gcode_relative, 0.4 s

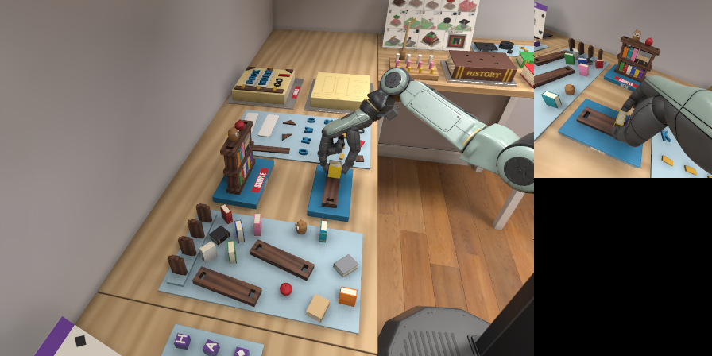R 482 -264 82, 7 33 -94, 99 -15 1, 16, tips 20 31 148, 21 79 150, 8 54 76, -14 52 67. Camera 582 487 690, 9 -75 -66, -100 -9 -3

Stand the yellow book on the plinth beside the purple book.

G91 G1 X0.8 Y-4.6 Z-6.3 A-0.3 B1.3 C-0.6 S0.7
